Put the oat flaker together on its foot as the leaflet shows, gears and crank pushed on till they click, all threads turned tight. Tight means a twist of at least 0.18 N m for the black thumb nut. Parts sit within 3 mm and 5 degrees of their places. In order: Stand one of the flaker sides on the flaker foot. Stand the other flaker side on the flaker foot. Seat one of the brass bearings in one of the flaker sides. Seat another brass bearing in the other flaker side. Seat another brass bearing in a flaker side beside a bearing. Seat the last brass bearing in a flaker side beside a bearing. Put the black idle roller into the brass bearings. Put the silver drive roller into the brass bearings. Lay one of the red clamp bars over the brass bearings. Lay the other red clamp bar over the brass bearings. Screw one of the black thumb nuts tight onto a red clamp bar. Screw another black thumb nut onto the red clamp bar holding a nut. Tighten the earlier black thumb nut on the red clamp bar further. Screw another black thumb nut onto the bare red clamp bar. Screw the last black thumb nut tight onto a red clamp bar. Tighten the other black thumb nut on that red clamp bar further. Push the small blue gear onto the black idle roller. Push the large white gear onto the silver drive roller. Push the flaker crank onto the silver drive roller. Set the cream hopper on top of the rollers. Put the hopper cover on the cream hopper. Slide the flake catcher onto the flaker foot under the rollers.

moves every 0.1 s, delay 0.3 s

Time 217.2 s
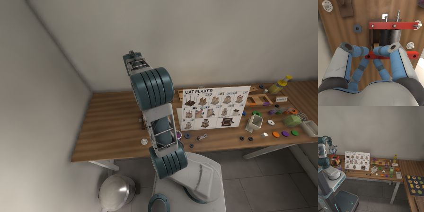C555 R477642367509600501436507424023t500479655i521500656m500521655r478500656e495554303 E510555

hold
hold
hold
hold
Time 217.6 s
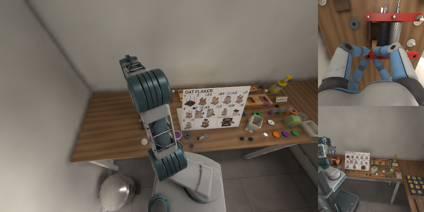C555 R474645365509600501436507424023t500479655i521500656m500521655r478500656e493554302 E510555

R500504500
R500508500499501501500
R500508500
R501505500
R501504500t500525485m499460469
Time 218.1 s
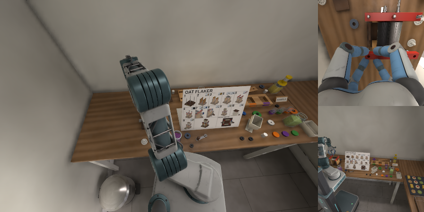C555 R474647365509600501436506424023t500479655i521500656m500521655r478500656e493555302 E510555

R500504500m499460469
Rm499460469
Rm499460469
Rm499460469
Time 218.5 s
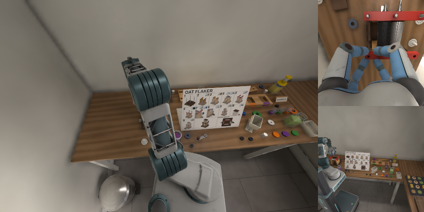C555 R474649365508600500435505424023t500479655i521500656m500521655r478500656e493555303 E510555

Rm499460469
R500500500m499460469
R500504500m499460469
R500509499500500499500m499460468
R500511500m499460468
R500510500m498460468
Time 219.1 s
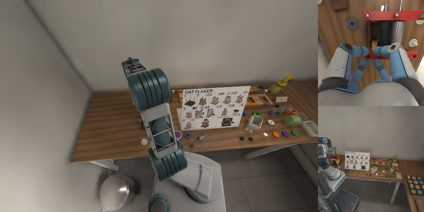C555 R474649365508600500435505424023t500479655i521500656m500521655r478500656e493555304 E510555

R501507500m498460469
Rm498460469
Rm498460469
Ri459499468m498460469
